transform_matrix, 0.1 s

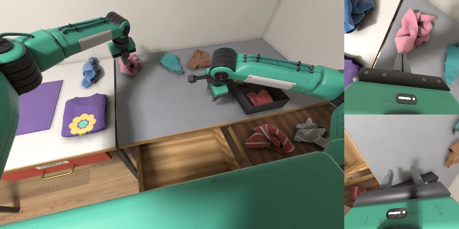R 529 -278 904, 30 -17 -94, 95 5 30, 50. L 827 79 910, 30 10 -95, 32 -95 0, 2. Base. Head -12 54. Camera 128 -17 1368, 57 -12 -81, -21 -98 0
right matrix: 0.006 0.953 0.302 0.529 0.985 0.047 -0.167 -0.278 -0.173 0.299 -0.939 0.904; gripper: 0.050
left matrix: 0.900 0.318 0.296 0.827 0.304 -0.948 0.096 0.079 0.311 0.004 -0.950 0.910; gripper: 0.002
base: 0.000 0.000 0.000
head: -0.211 0.942

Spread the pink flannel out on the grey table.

right matrix: 0.006 0.953 0.302 0.529 0.985 0.047 -0.166 -0.278 -0.173 0.298 -0.939 0.904
left matrix: 0.901 0.319 0.294 0.817 0.304 -0.948 0.095 0.071 0.309 0.004 -0.951 0.938; gripper: 0.003
